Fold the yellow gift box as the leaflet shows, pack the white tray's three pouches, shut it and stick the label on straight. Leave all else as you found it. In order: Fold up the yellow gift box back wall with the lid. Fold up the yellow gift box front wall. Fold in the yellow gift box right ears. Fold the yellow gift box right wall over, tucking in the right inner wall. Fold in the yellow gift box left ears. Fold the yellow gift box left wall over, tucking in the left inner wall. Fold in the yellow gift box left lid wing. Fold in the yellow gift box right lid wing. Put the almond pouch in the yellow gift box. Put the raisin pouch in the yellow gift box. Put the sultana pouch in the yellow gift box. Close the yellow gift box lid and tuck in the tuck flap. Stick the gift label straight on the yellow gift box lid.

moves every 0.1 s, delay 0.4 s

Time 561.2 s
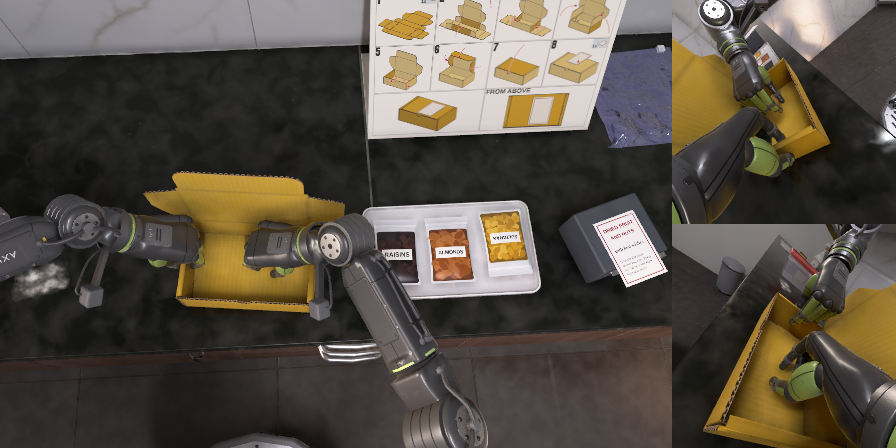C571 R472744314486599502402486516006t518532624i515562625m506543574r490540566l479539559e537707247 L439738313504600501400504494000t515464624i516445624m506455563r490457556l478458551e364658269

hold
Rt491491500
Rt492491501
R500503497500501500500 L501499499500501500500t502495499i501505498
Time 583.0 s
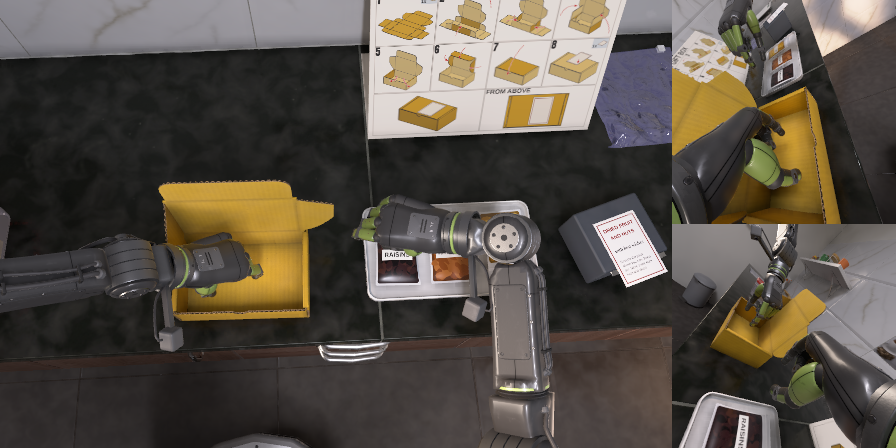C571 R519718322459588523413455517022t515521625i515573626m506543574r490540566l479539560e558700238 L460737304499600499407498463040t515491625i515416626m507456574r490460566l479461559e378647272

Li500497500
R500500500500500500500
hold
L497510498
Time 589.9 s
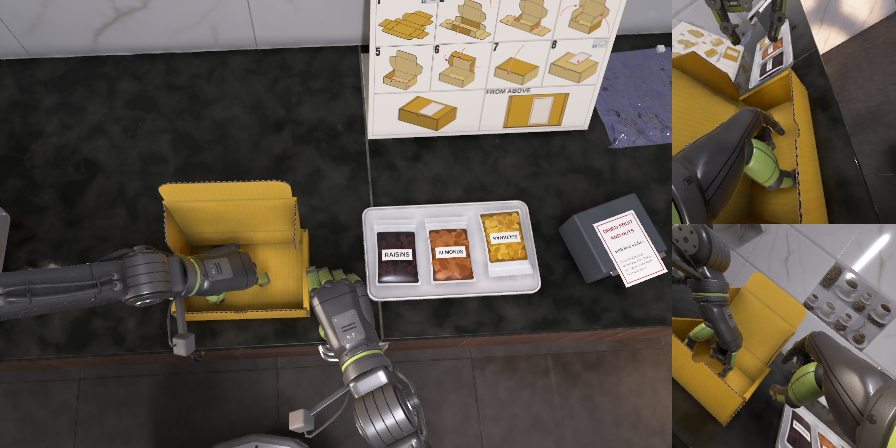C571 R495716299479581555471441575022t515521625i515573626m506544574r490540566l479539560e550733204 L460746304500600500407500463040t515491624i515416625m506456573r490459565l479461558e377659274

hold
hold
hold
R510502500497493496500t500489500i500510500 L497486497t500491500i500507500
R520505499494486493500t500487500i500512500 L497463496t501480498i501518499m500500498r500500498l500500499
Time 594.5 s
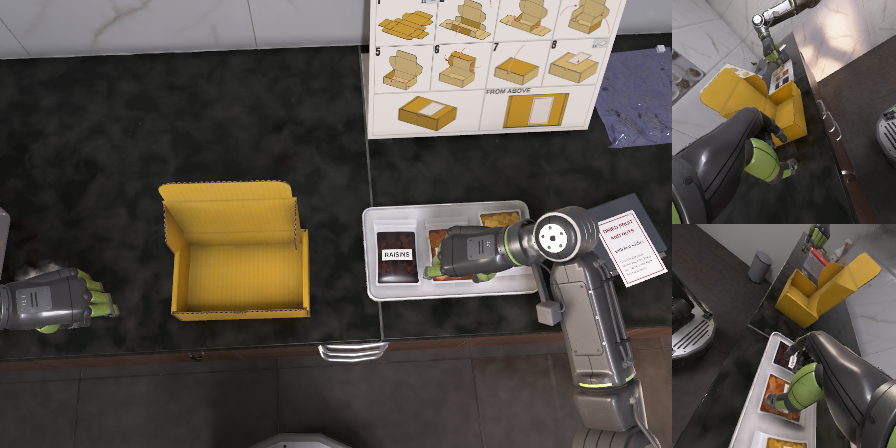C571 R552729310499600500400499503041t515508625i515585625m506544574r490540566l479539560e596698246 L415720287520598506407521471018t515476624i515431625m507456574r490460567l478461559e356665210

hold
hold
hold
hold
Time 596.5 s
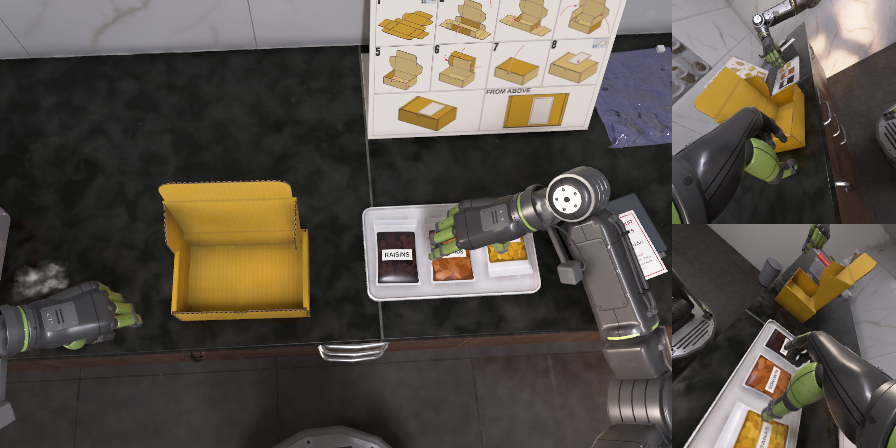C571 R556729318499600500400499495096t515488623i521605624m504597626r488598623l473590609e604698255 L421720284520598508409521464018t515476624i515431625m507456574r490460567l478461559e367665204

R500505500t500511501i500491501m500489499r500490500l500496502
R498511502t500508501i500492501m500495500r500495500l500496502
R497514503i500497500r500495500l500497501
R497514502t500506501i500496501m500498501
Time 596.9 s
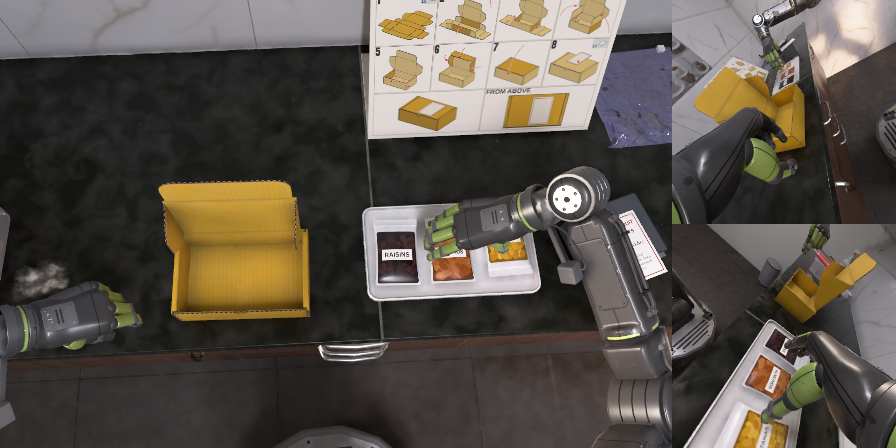C571 R556729318499600500400499494096t515489623i521604625m504605625r488605622l472602604e604699255 L421720284520598508409521464018t515476624i515431625m507456574r490460567l478461559e367665204

R497514502t500502500i500498500m500496500
R497514502t500505501i500498501m500499500
R499516501t500509501i500496501m500499500
R500516500t500498500i500501500
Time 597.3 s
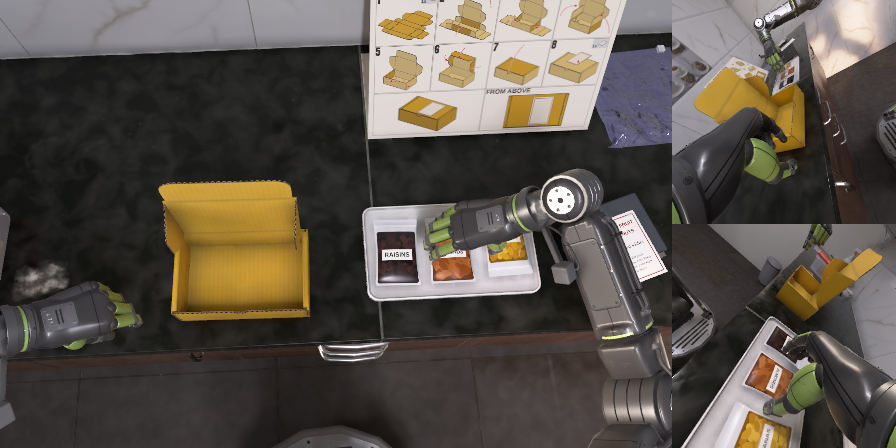C571 R555734319499600500400499495086t515497624i521597625m504599625r488598622l473595607e602701256 L421720284520598508409521464018t515476624i515431625m507456574r490460567l478461559e367665204

R500510499
hold
R501499499
hold
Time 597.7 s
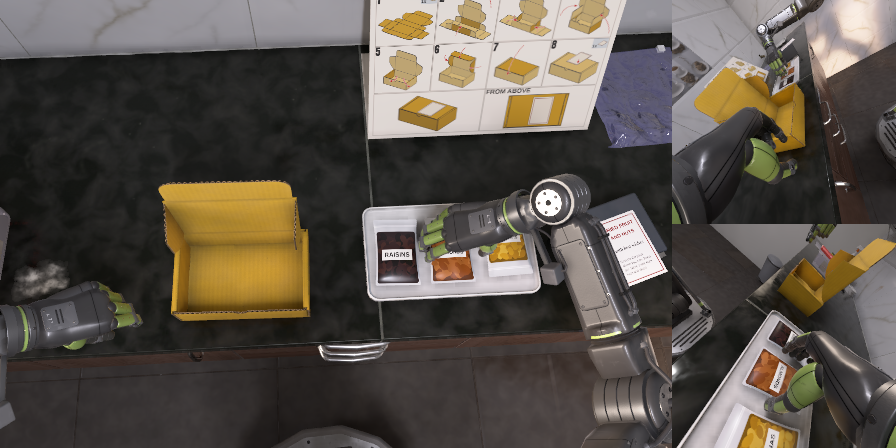C571 R554741320499600500400499494075t515505625i521593627m504596626r488596621l473593608e600703256 L421720284520598508409521464018t515476624i515431625m507456574r490460567l478461559e367665204

hold
hold
hold
R501499498
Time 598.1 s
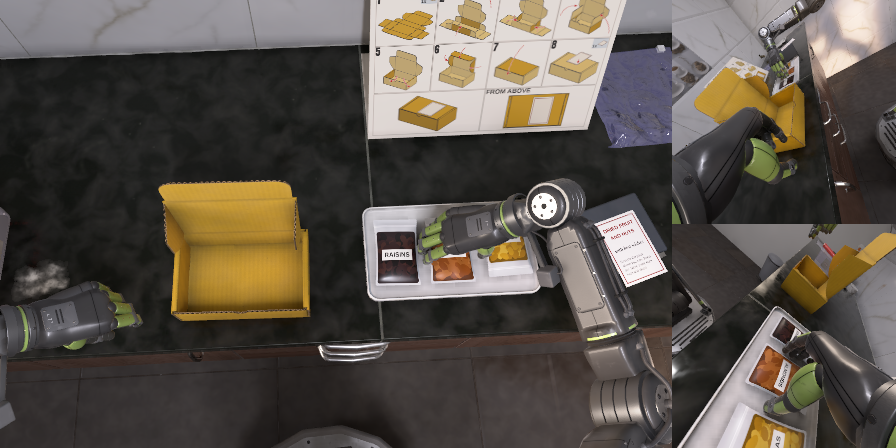C571 R554743320499600500400499494082t515499625i521595626m504596626r488596621l473593608e600704255 L421720284520598508409521464018t515476624i515431625m507456574r490460567l478461559e367665204

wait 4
R500501499
R500503499
R500504499
R501504499
R501504499
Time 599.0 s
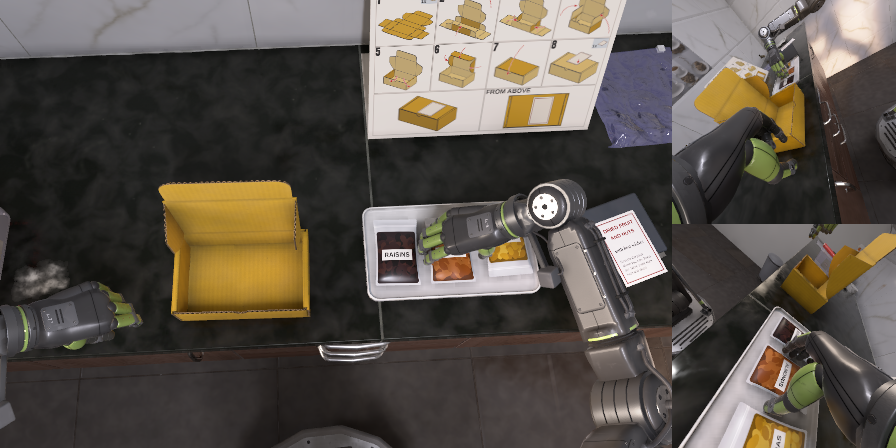C571 R554743320499600500400499494082t515499625i521595626m504596626r488596621l473593608e601704255 L421720284520598508409521464018t515476624i515431625m507456574r490460567l478461559e367665204

R501504499
R501499499
hold
hold
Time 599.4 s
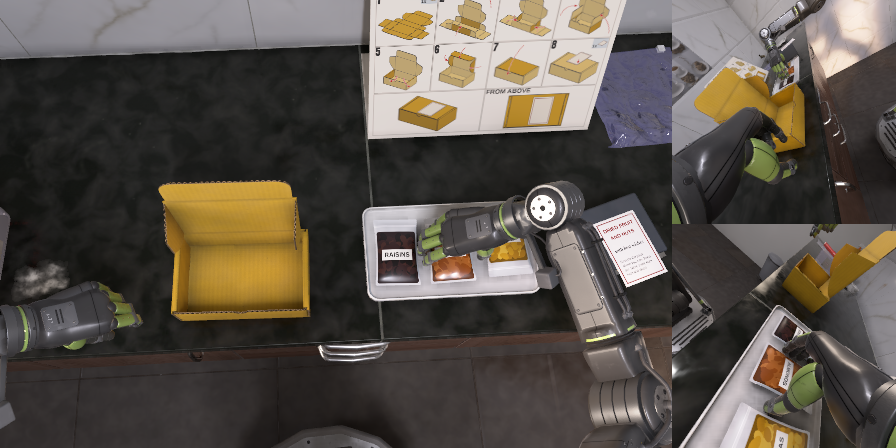C571 R554745320499600500400499494082t515498625i521596626m504596626r488596621l473593608e600704255 L421720284520598508409521464018t515476624i515431625m507456574r490460567l478461559e367665204

hold
hold
hold
R501500500
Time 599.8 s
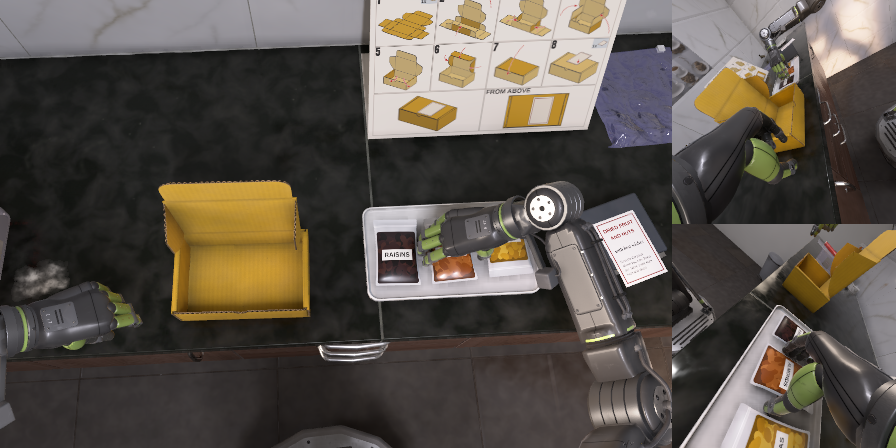C571 R554745320499600500400499494082t516498625i521596626m504596626r488596621l473593608e600704255 L421720284520598508409521464018t515476624i515431625m507456574r490460567l478461559e367665204

R501502500t499504500i500497500m500495500r499495500l499494501
Rl499494501
R500502500500501500500t499504500i500497500r500495500l499495501
Rt499505500i500497500m500495500r500495500l499500499
Ri500497500m500495500r500495500l499502498
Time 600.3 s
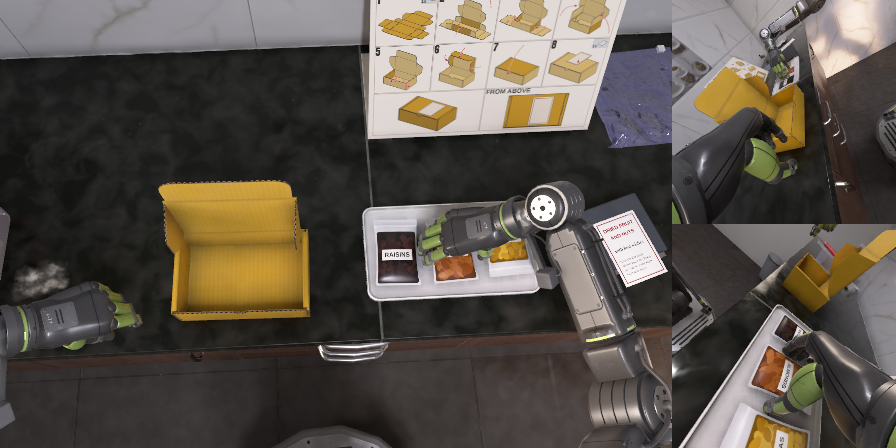C571 R554745320499600500400499495080t516499625i521594626m504594625r488594621l473588609e600704255 L421720284520598508409521464018t515476624i515431625m507456574r490460567l478461559e367665204

R501502499t500505500i500497500r500495500
Rt500501500i500497500m499500500r500495500
Ri500496500r500495500l500497499
Rt500505501i500501500m500499500r500499500l500502500
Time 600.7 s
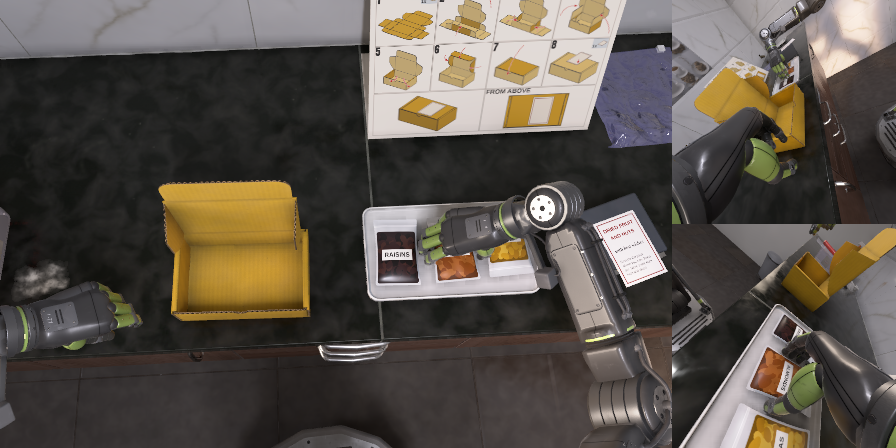C571 R554745320499600500400499495076t515500624i521591626m504591625r487589621l473584611e600704255 L421720284520598508409521464018t515476624i515431625m507456574r490460567l478461559e367665204

Rt500512501i500498500m500497500
Rt500519500i500494500m500495500r500501500l500504500
Rt500521500i500491500
Rm500494500r500498500
Ri499491500m500493500r500496500l500499500
Rt501519500i499491500l500498500
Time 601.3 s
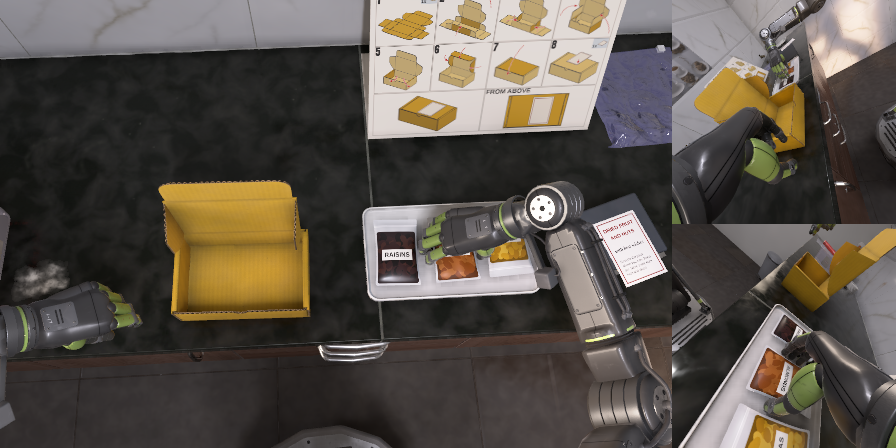C571 R554745320500600500400500495072t515502624i521589626m504590625r487587621l472587609e600704255 L421720284520598508409521464018t515476624i515431625m507456574r490460567l478461559e367665204

hold
R500502499
hold
Rt500518499i500491500m501494499r500498500l500499500
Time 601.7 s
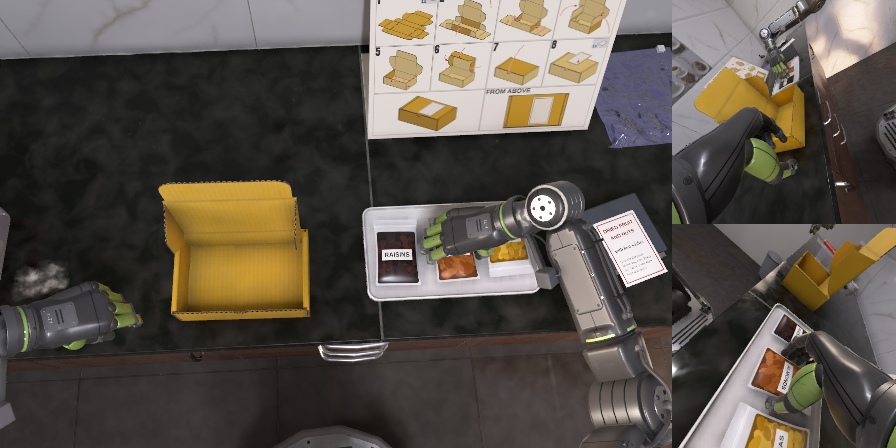C571 R554745320500600500400500495069t515504625i521587626m504588625r487585621l472586609e600704255 L421720284520598508409521464018t515476624i515431625m507456574r490460567l478461559e367665204

hold
R500498498
R500494498
R500489499t500517499i500490500m500493500l500499500
R500484499
R501478495i500489499m500493499r500498500l500498500
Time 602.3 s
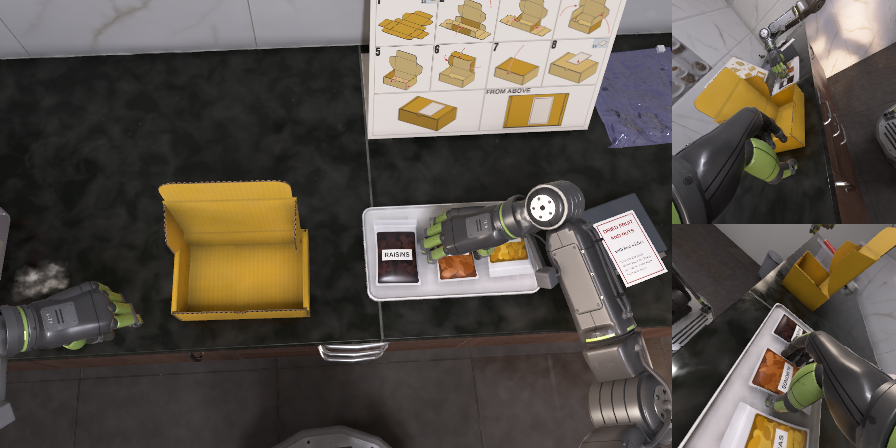C571 R554745320500600500400500495065t515507625i521586626m505587625r487583621l472584609e600704255 L421720284520598508409521464018t515476624i515431625m507456574r490460567l478461559e367665204

R501475492t501514497i500490498m500491499r500490500l500491500
R501483494t500500501i500495500m499496501r500495500l500495500
Rt499499501i500497501m499496501r500495500l500494500
R500499499t499498502i500498501m500496501r500495500l500494500
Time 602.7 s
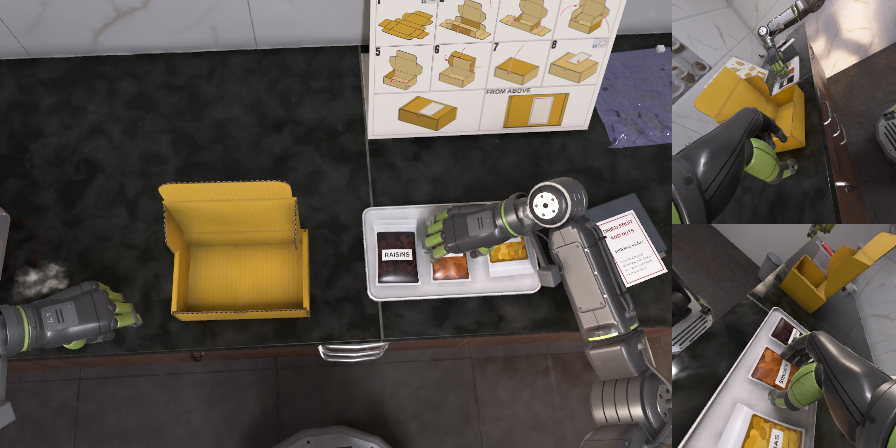C571 R554738320499600500400499495041t515522624i521577625m505580625r487582621l472583609e602702255 L421720284520598508409521464018t515476624i515431625m507456574r490460567l478461559e367665204

Rt500502500i500495500m500495500
Rt500504500i500494500m500495500r500495500l501494500
Rt500504500i500495500m500495500r500495500l501495500
R501499499t500502501i500500501
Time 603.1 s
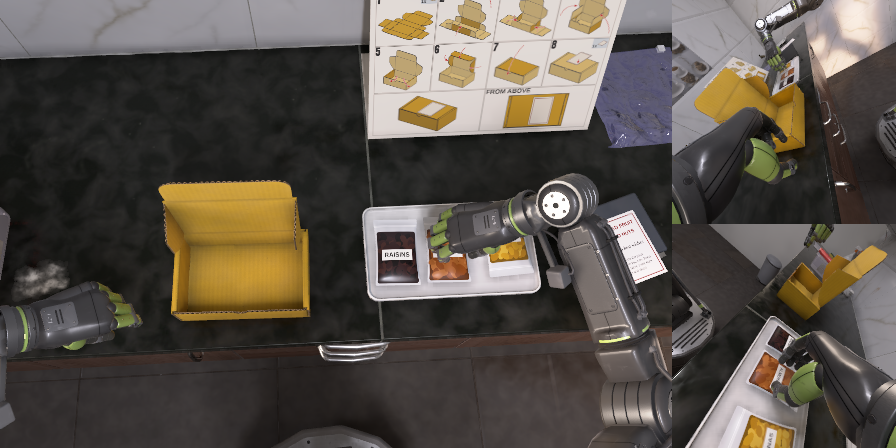C571 R554734318499600500400499496033t515524624i521571626m504574625r487574621l472575609e603701255 L421720284520598508409521464018t515476624i515431625m507456574r490460567l478461559e367665204

Rt500491502i501511502m500505501r501492497l500496500
Rt500478502i502528502m501517502r501481484l503485493
Rt500466499i502529500m502532501r502473464l507473478
Rt501471497i502527496r502479455l506475460
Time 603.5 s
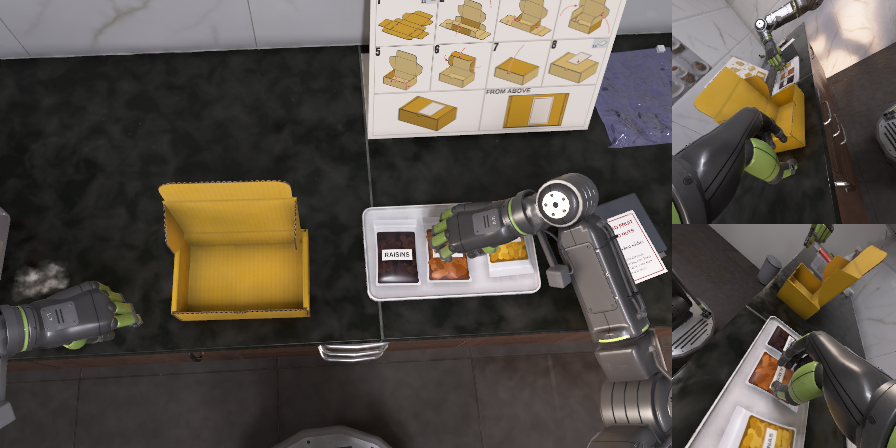C571 R554734318499600500400499495023t515529625i521565626m504568626r487568621l473568609e603701255 L421720284520598508409521464018t515476624i515431625m507456574r490460567l478461559e367665204

Rt500480496i501516496m501518498r501493466l503488461
Rt500490498m501510498r501499483l500498475
Rl500500492
Rr500500498l500500498
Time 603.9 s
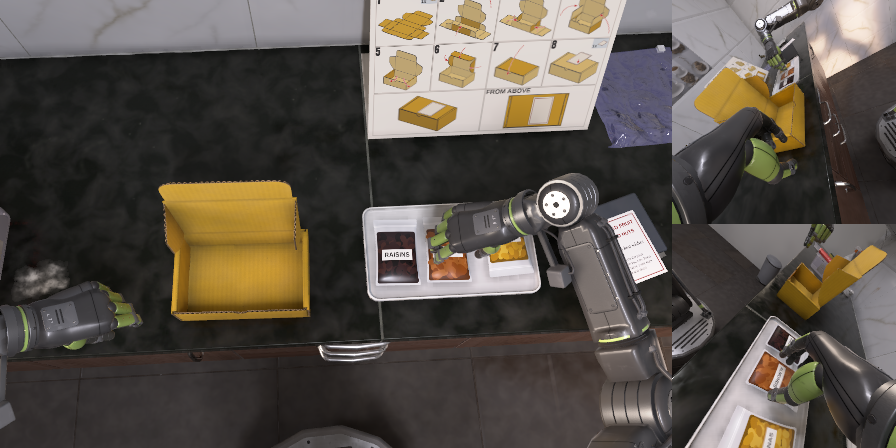C571 R554734318499600500400499495084t515498625i523597627m506596627r490540586l479541586e603701255 L421720284520598508409521464018t515476624i515431625m507456574r490460567l478461559e367665204

Rr500501496l500500497
Rl500501497
Rr500500498
hold
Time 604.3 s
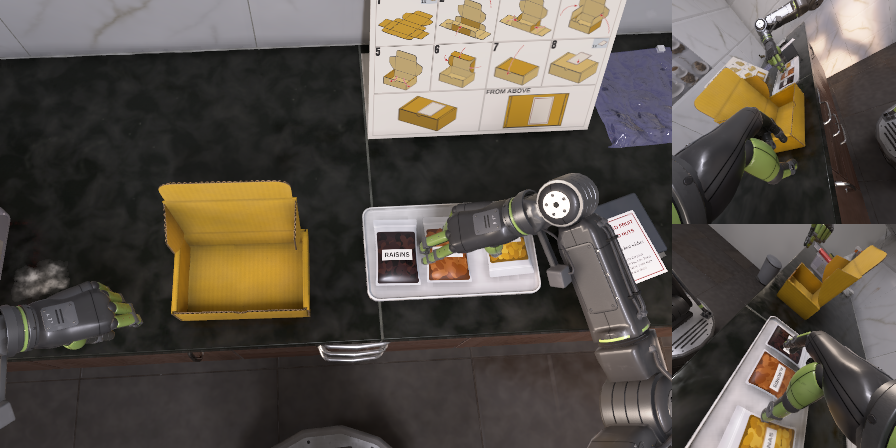C571 R554734318499600500400499495096t515488623i523606624m506605626r490539570l479538562e603701255 L421720284520598508409521464018t515476624i515431625m507456574r490460567l478461559e367665204

Rt500506501i500495501m500497500
R500501500t500510502i500492502m500489500r500501500
R499504502500501500500t500509501i500492501
R499506503i500494500m500496500
R499506503m500498500
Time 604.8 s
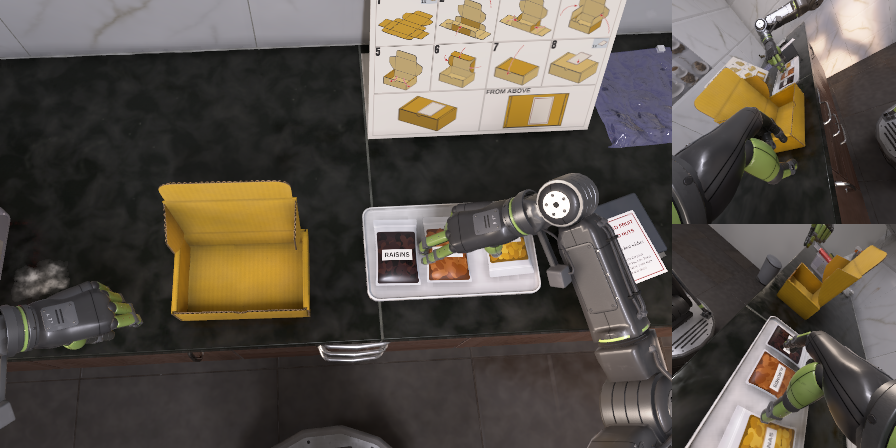C571 R554734318499600500400499495096t515489623i523605624m507605625r490540566l479539559e603701255 L421720284520598508409521464018t515476624i515431625m507456574r490460567l478461559e367665204

R499505502500501500500t500504501i501500500m500497500r500500499
R499505502t499500500i501500500m500499500r500499500
R499505503r500499500
R499505503501501500500i500499500m500501500
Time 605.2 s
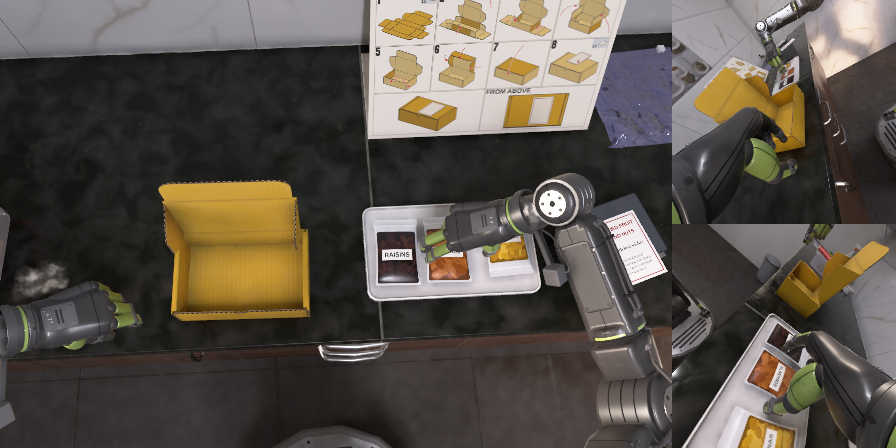C571 R554737320499600500400499496082t515498624i523595625m506596625r490540566l479539559e601702256 L421720284520598508409521464018t515476624i515431625m507456574r490460567l478461559e367665204

Rt500499500
R500500500r500501500
hold
hold
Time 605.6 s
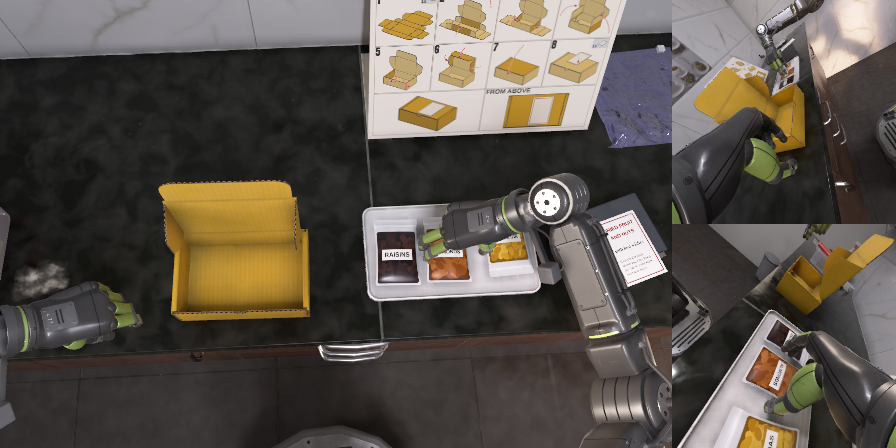C571 R553739321499600500400499498082t514498624i524595625m506595626r490540566l479539559e600703256 L421720284520598508409521464018t515476624i515431625m507456574r490460567l478461559e367665204

R501505499
R502511499
R501512499
R501510499
R501506499
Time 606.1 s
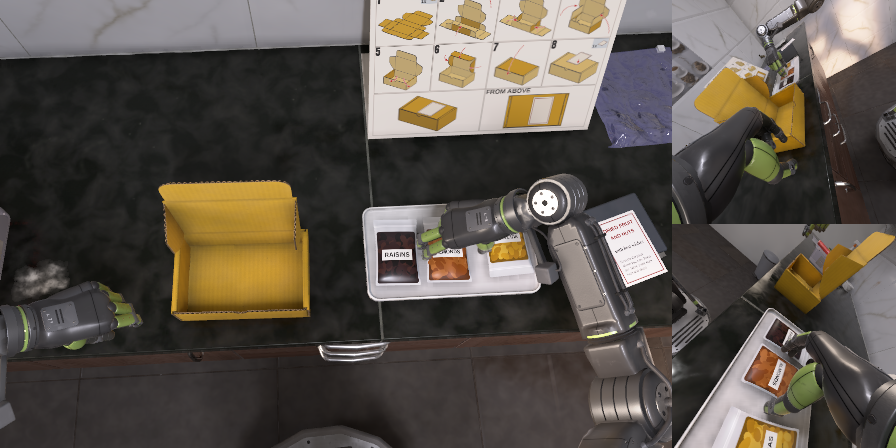C571 R553741322499600500400499498082t514498625i524595625m506595626r490540566l479539559e600703256 L421720284520598508409521464018t515476624i515431625m507456574r490460567l478461559e367665204

hold
Rt501503500i499498500m500498500
Rt501507501i499496501m500496500r500500497l500500498
hold
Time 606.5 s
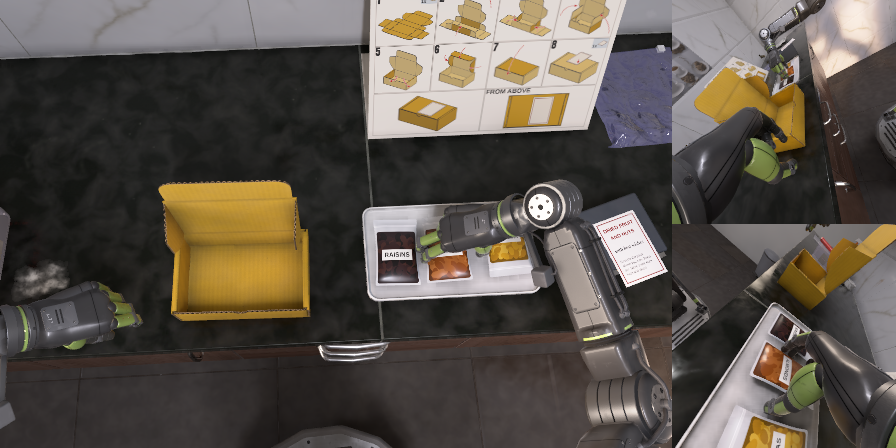C571 R553745322499600500400499498082t515498625i524595625m506595625r490540566l479539559e599705255 L421720284520598508409521464018t515476624i515431625m507456574r490460567l478461559e367665204

Rt500508501i500497500m500496500r500500497l501500497
R500502499r500500497
Rl500501498
Rt500507500i500498500m500498500r500501498
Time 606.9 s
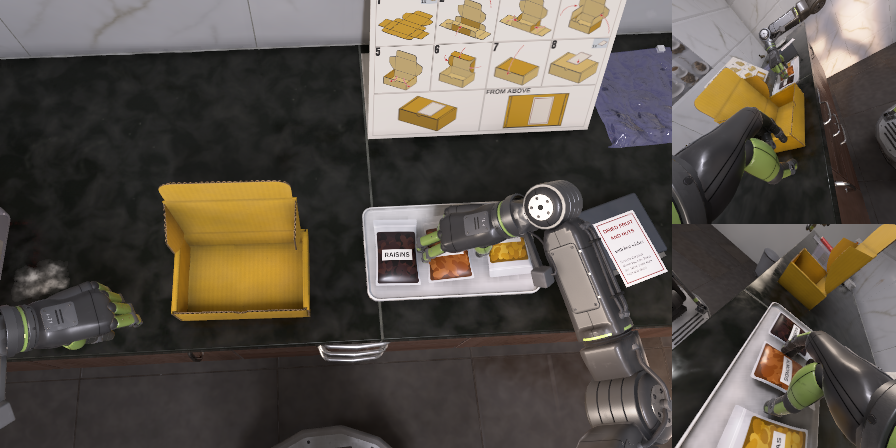C571 R553745322500600501400500498077t515500625i523592626m506592625r490540564l479539558e599705255 L421720284520598508409521464018t515476624i515431625m507456574r490460567l478461559e367665204

hold
Rm500498500
Rt500507500i500498500m500497500
R500502498i500498500
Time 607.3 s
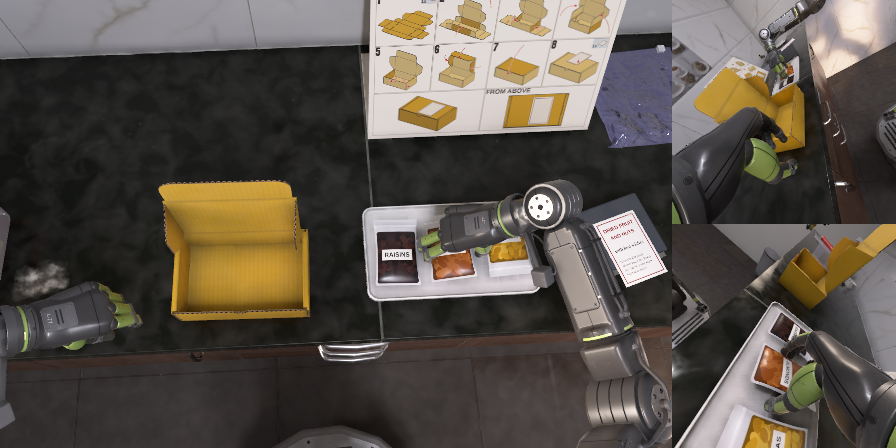C571 R553745322500600501400500498073t515502625i523590626m506590625r490541561l478540555e599704256 L421720284520598508409521464018t515476624i515431625m507456574r490460567l478461559e367665204

Rt500507500i500497500m500497500
R500502498499500502500t501508500i500497500m500497500l500500499
R500501498499500503500t501510500i500496500m500496500r499500499
Rt501509500
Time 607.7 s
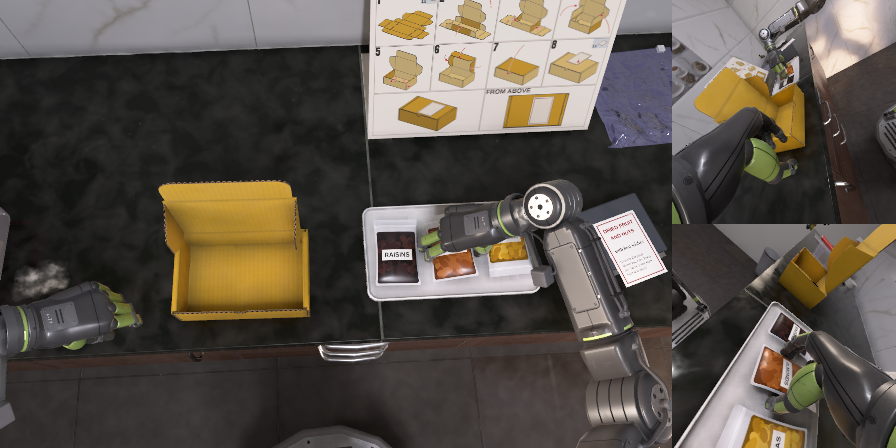C571 R553745322500600501400500498069t515504625i523588626m506588625r490541561l478540555e599704256 L421720284520598508409521464018t515476624i515431625m507456574r490460567l478461559e367665204

R500501499500500503500t501510500i500496500m500495500r500501499
R500501499500500503500t501511500i500496500m500494499r500501499l501500499
R500501498500500503500t500512500i500495500m500493499r500501498
R500501498500500503500t500513499i500495499m500494499l500501498
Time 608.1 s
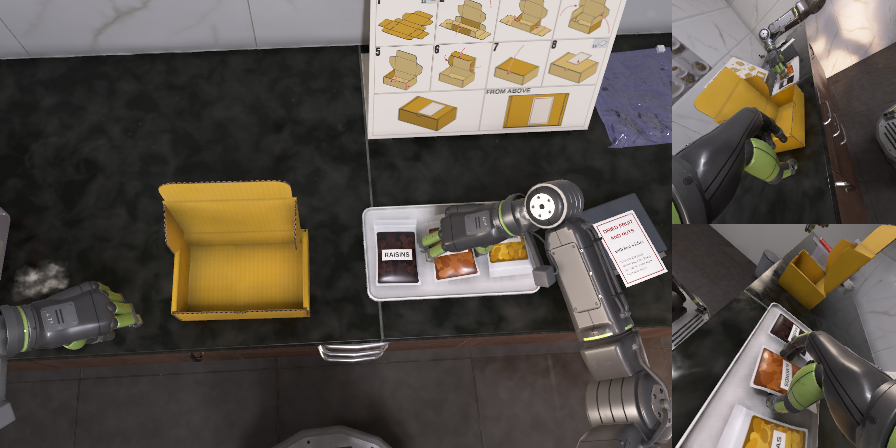C571 R553745322498600500400498498064t515507624i523584626m506586625r490541560l478540554e599705255 L421720284520598508409521464018t515476624i515431625m507456574r490460567l478461559e367665204

R500501499500500503500t501513499i500494499m500493499
R501501499499500503500t501512498i500493499m500492499r500500498
R501500499499500503500t501511499i500493500m500491499l500500499
R501500499500500502500t500508499m500490499r500501499
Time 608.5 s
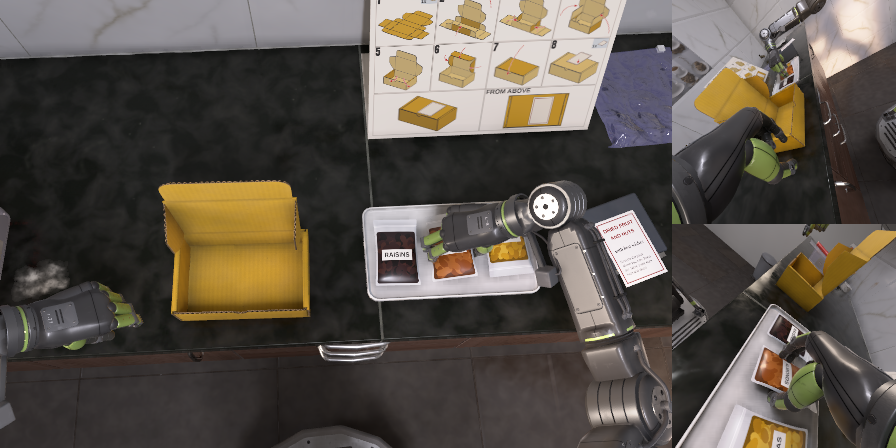C571 R553744322495600500400495498050t515515624i523580625m506581625r490542558l478541553e600705255 L421720284520598508409521464018t515476624i515431625m507456574r490460567l478461559e367665204

R501500498500500501500t500507500i499494500
R501501498500500501500t500509499i499493499m499491499
R501501499500500502500
R501501499t501511499i500493499m499491499
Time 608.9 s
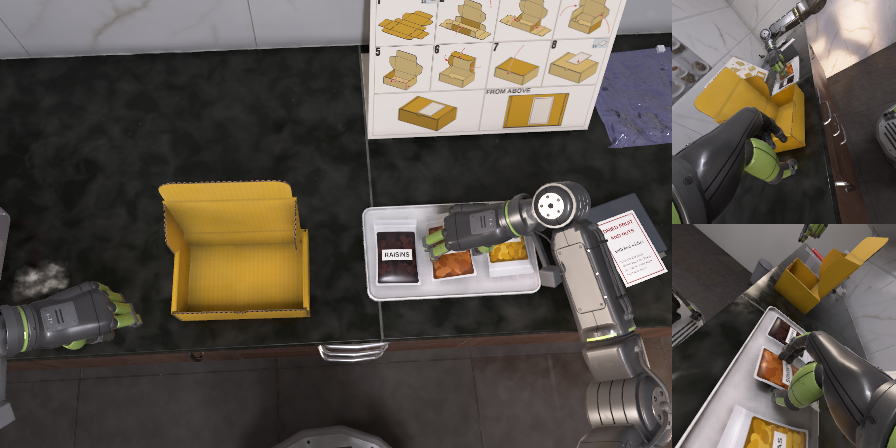C571 R553744322491600500400491498043t516519624i524576625m507578625r490542557l478541552e600705255 L421720284520598508409521464018t515476624i515431625m507456574r490460567l478461559e367665204

R501501499499500501500
R501500499499500501500t501511499m500491498r500500499
R501501499500500501500
Rt500510498i499494499m500490497l500501499
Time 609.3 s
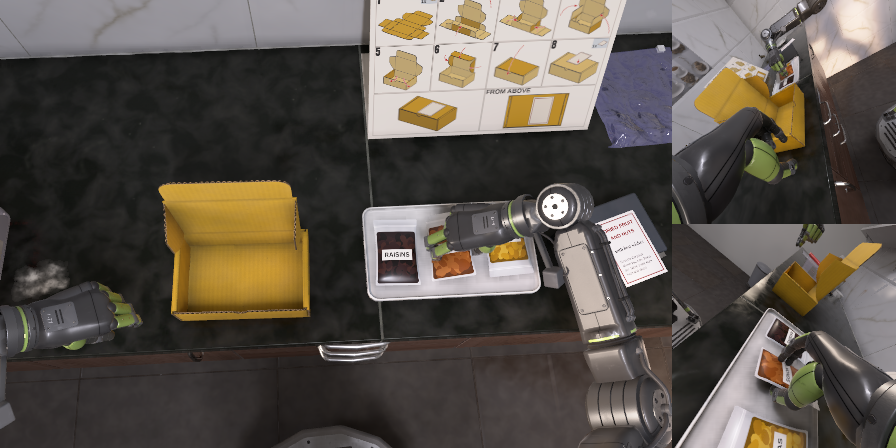C571 R553743322488599500401488498038t515521623i523573625m506576625r490543557l478541552e600706254 L421720284520598508409521464018t515476624i515431625m507456574r490460567l478461559e367665204

Ri499493499m500490498
hold
hold
R502501499
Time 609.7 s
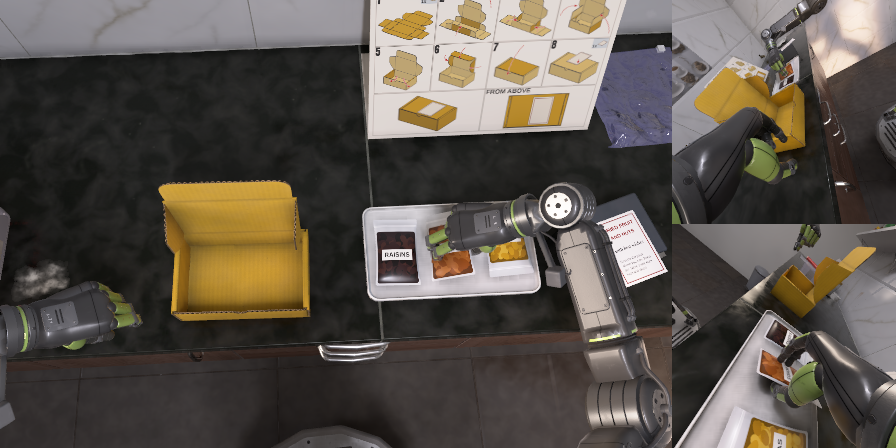C571 R553743322485599500401485498031t516526623i524572625m506574625r490543556l478541551e600706254 L421720284520598508409521464018t515476624i515431625m507456574r490460567l478461559e367665204

R502500498
R502500498500500500500
R502499499t500505500i500494499m500492498
Ri500494499
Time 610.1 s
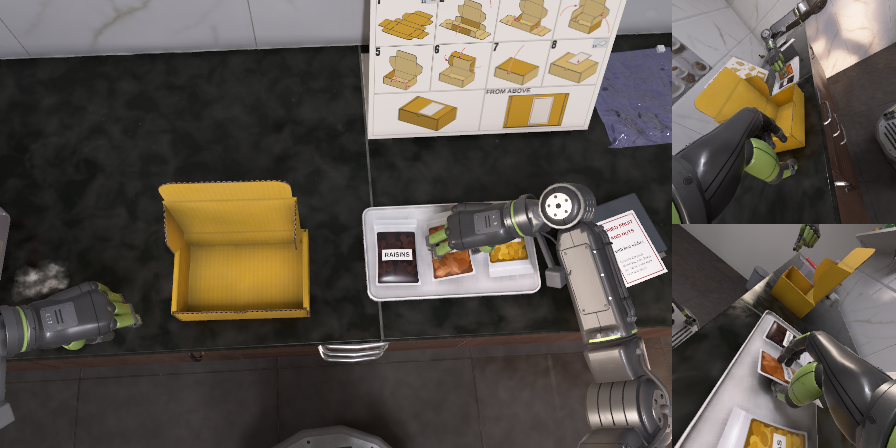C571 R553743322485599500401485498027t515528622i523570625m506571625r490543556l478542551e600706254 L421720284520598508409521464018t515476624i515431625m507456574r490460567l478461559e367665204

R501498499t500505500
R501497499500500500500t500505499i500496499m500496499
R501497499t500505499i500496500
R501496499500500501500t499505499i500496500m500496500
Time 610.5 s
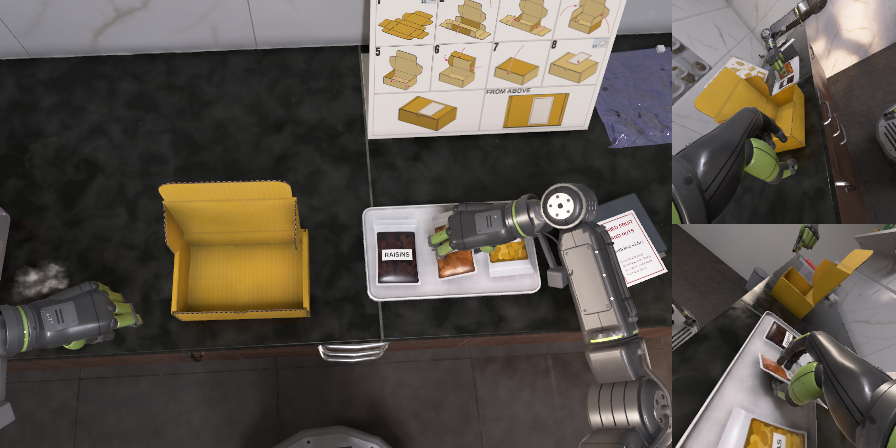C571 R553742322485599500401485498016t516533622i523564624m506563623r490543556l478542551e600706254 L421720284520598508409521464018t515476624i515431625m507456574r490460567l478461559e367665204

R500496499
R500496499t500505499i499496499m500495499
R500496499t500506499i499495499
R501496499500500501500
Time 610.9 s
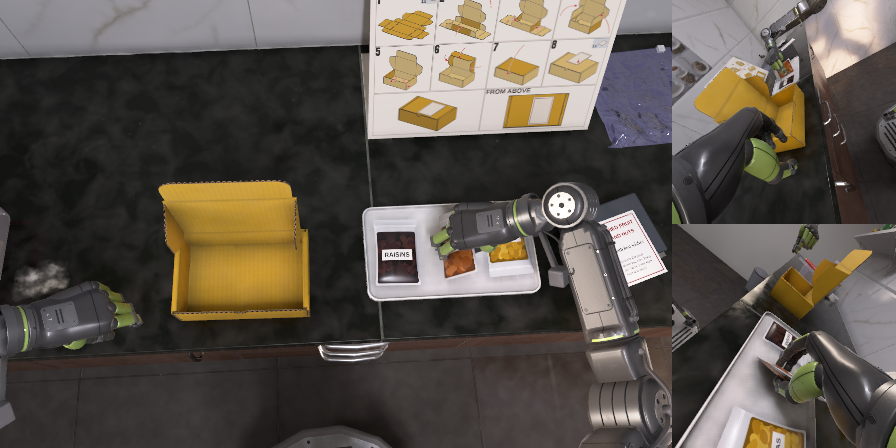C571 R553741322484599500401484498011t515535622i523561624m506561623r490543556l478542551e600706254 L421720284520598508409521464018t515476624i515431625m507456574r490460567l478461559e367665204

R501497499t501507498m499495499
R501497499t501508498i500495499
R500497499
R500497499t501509498
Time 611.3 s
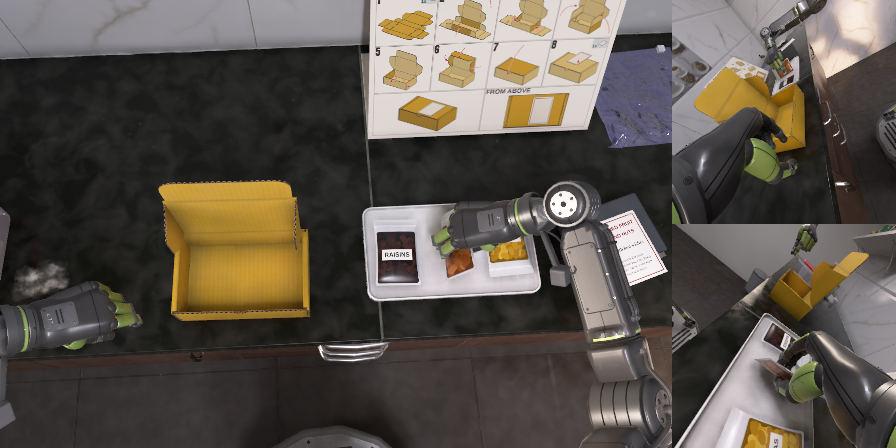C571 R553740322483599500401483498009t515535623i523559624m507560623r490543556l478542551e600705254 L421720284520598508409521464018t515476624i515431625m507456574r490460567l478461559e367665204

Ri499495498m500495498
hold
Rt501510497i499494498m500494498
R501497499
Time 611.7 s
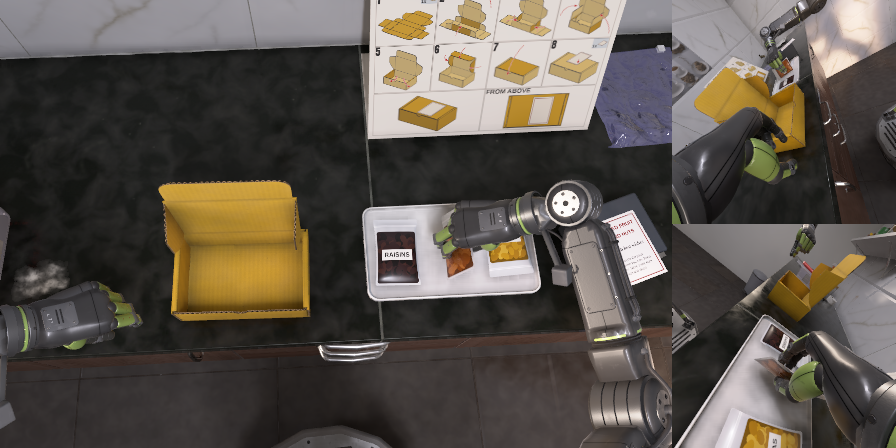C571 R553739322483599500401483498008t515536623i524559625m506559624r490543556l478542551e600705254 L421720284520598508409521464018t515476624i515431625m507456574r490460567l478461559e367665204

R501485499
R500473498500501501500
R495474495500505501500
R489481491500510500500
R485487488500515500500
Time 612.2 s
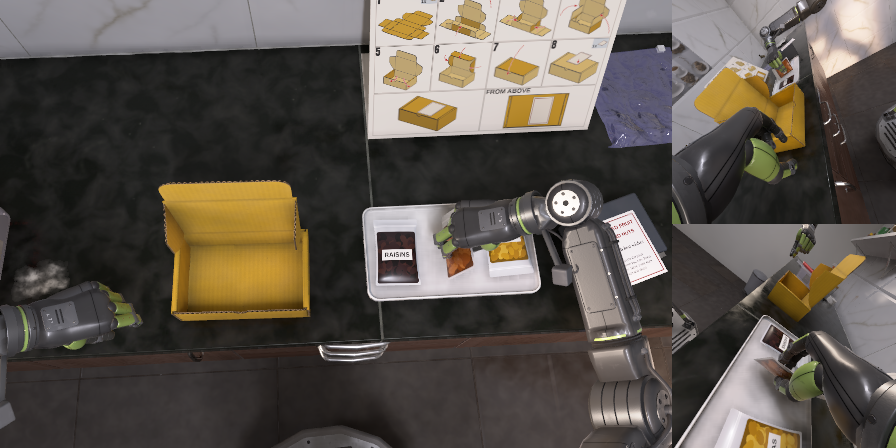C571 R553738322483599500401483498008t515536623i523558624m506558624r490543556l478542551e601704255 L421720284520598508409521464018t515476624i515431625m507456574r490460567l478461559e367665204

R483490486500518500500
R482492485500518500500
R482492485500518501500e513499485
R481492485500518501500
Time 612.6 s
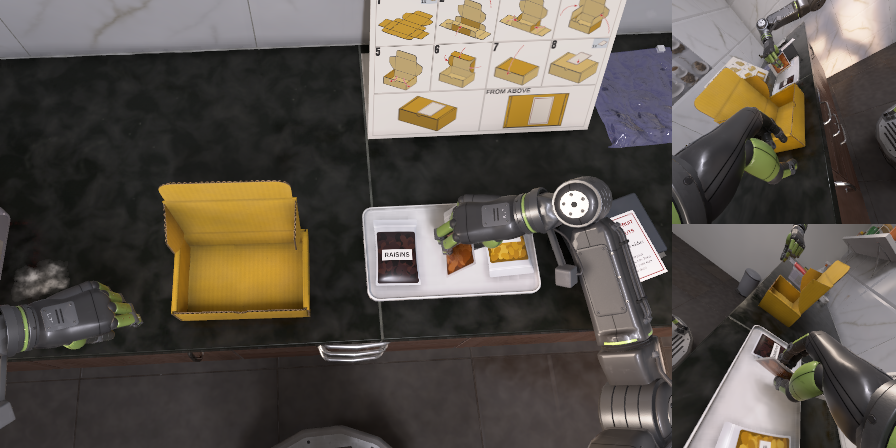C571 R550729319483599502402483508007t515536623i523558624m506558624r490543556l478542551e605704251 L421720284520598508409521464018t515476624i515431625m507456574r490460567l478461559e367665204

R481493485499518500500
R481494486499519500500
R481494487500519501500
R480495487500518501500
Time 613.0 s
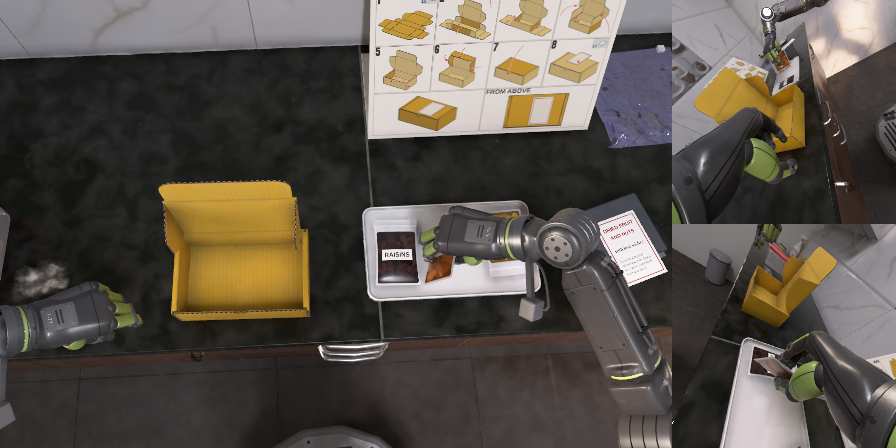C571 R541725313484599507409483538007t515536623i523558624m506558624r490543556l478542551e611704244 L421720284520598508409521464018t515476624i515431625m507456574r490460567l478461559e367665204

R478496487501518501500
R477497488501518501500
R477498489500518500500
R478498489500519500500
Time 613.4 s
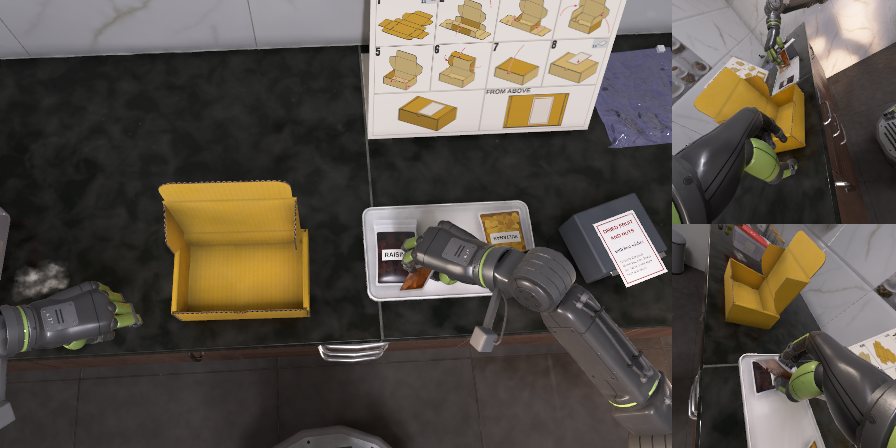C571 R533723308486598511421483559007t515536623i523558624m506558624r490543556l478542551e611705242 L421720284520598508409521464018t515476624i515431625m507456574r490460567l478461559e367665204

R478498489501519500500
R478497489501519500500
R478497488501518501500
R478497488501518501500
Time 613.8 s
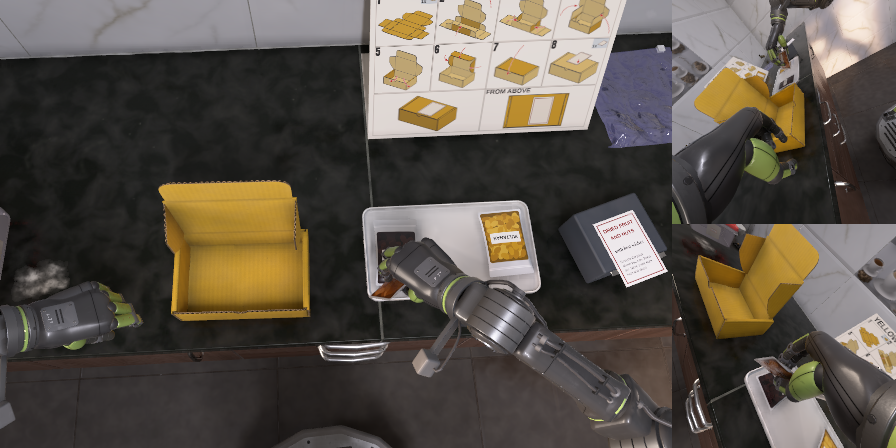C571 R522722303490598515443482580007t515536623i523558624m506558624r490543556l478542551e603711246 L421720284520598508409521464018t515476624i515431625m507456574r490460567l478461559e367665204

R476497489501518500500
R468497491501516500500
R459498494501513500500
R451499495502512500500
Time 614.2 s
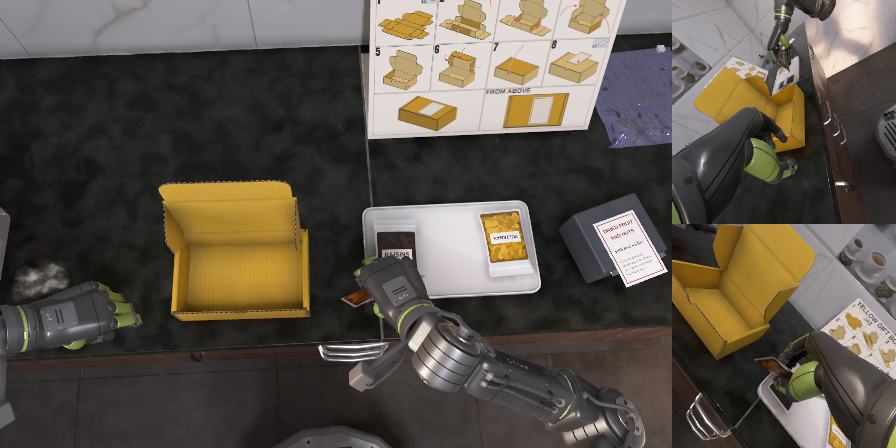C571 R512722298493598519468480592007t515536623i523558624m506558624r490543556l478542551e588719252 L421720284520598508409521464018t515476624i515431625m507456574r490460567l478461559e367665204

R449500497502511500500
R449500502502509500500
R450500508503507500500e450487508
R454502515503505500500e462477514
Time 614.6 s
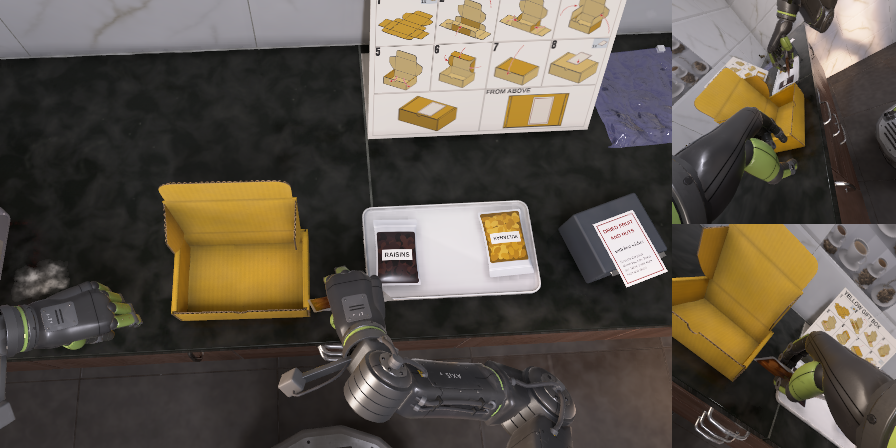C571 R495721296497597522489477597007t515536623i523558624m506558624r490543556l478542551e563722259 L421720284520598508409521464018t515476624i515431625m507456574r490460567l478461559e367665204

R459506523503504500500e471469518
R470513532504504500500e484469518
R483522537504504501500e495473516
R494536528e503482512
